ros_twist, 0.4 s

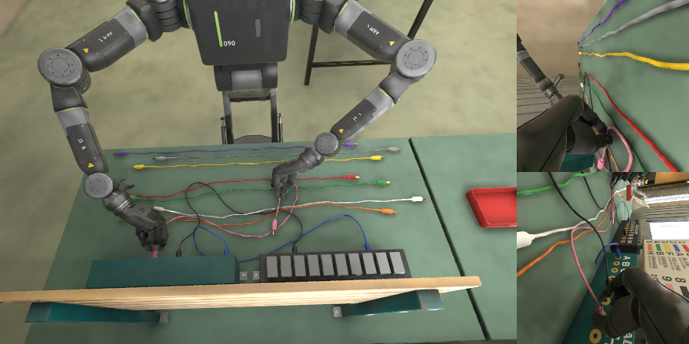R 631 -277 61, 72 1 -69, -1 100 1, 9, tips 15 30 124, 15 64 125, 6 43 74, -10 41 66, -21 39 60. L 461 95 16, 67 -26 -70, 34 94 -2, 0, tips 15 -39 126, 17 -52 126, 6 -44 66, -10 -42 58, -22 -41 53. Base. Camera 832 32 809, -50 -1 -87, 4 100 -3

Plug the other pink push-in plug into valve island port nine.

right_twist: {linear: {x: 0.000, y: 0.000, z: 0.000}, angular: {x: 0.00, y: 0.00, z: 0.00}}
right_gripper: {position: 0.009}
right_thumb: {thumb_x: 0.000, thumb_y: 0.000, thumb_z: 0.000}
right_index: {index_x: 0.000, index_y: 0.000, index_z: 0.000}
right_middle: {middle_x: 0.000, middle_y: 0.000, middle_z: 0.000}
right_ring: {ring_x: 0.000, ring_y: 0.000, ring_z: 0.000}
right_little: {little_x: 0.000, little_y: 0.000, little_z: 0.000}
left_twist: {linear: {x: 0.000, y: 0.000, z: 0.000}, angular: {x: 0.00, y: 0.00, z: 0.00}}
left_gripper: {position: 0.009}
left_thumb: {thumb_x: -0.001, thumb_y: 0.049, thumb_z: 0.004}
left_index: {index_x: -0.009, index_y: -0.058, index_z: 0.006}
left_middle: {middle_x: 0.000, middle_y: 0.001, middle_z: 0.018}
left_ring: {ring_x: 0.001, ring_y: 0.003, ring_z: 0.018}
left_little: {little_x: 0.001, little_y: 0.003, little_z: 0.015}
cmd_vel: {linear: {x: 0.000, y: 0.000}, angular: {z: 0.000}}
